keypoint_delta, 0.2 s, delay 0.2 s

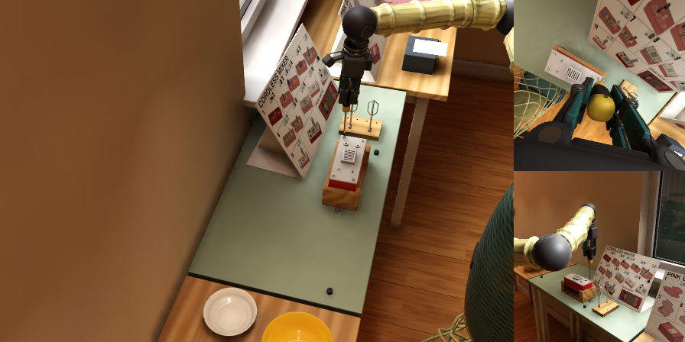R 215 1110 1291, -5 100 1, 6 0 100, 31. Base. Camera 1393, -3 74 67, 100 4 0

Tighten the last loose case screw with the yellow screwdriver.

R500500505533501511469501469 B500500500
